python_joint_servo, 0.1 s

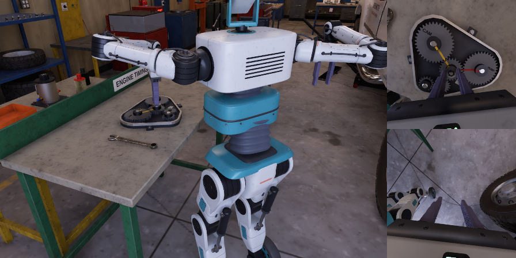R joints 92 140 -80 124 -85 100 3, 103 -554 138, 0 0 -100, -32 -95 0, 60. L joints 101 41 -108 103 -84 78 135, 460 186 75, 1 0 -100, 97 -26 1, 30. Torso joints 384. Base. Camera -743 661 605, 76 -44 -47, -50 -87 -1
right.servo_j([1.608, 2.448, -1.403, 2.168, -1.487, 1.744, 0.053])
right.gripper.move(0.060)
left.servo_j([1.771, 0.719, -1.878, 1.801, -1.473, 1.360, 2.359])
left.gripper.move(0.030)
torso.move(0.384)
base.move(0.000, 0.000, 0.000)

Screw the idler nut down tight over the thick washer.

right.servo_j([1.608, 2.447, -1.404, 2.167, -1.487, 1.744, 0.054])
left.servo_j([1.771, 0.718, -1.878, 1.800, -1.473, 1.360, 2.357])
left.gripper.move(0.004)
